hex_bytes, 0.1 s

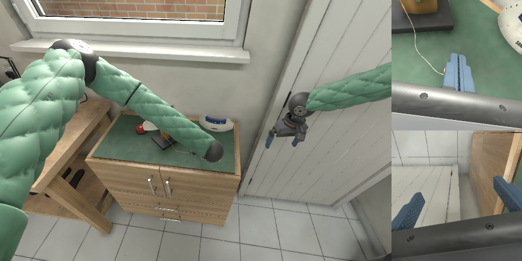R 367 558 477, 0 100 0, -100 0 -9, 110. L -5 632 553, -32 60 73, 92 3 38, 1. Base. Camera 723, 0 70 71, 100 0 0

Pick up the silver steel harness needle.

8008008008008008000008648027B68077F97F1FFF800800800
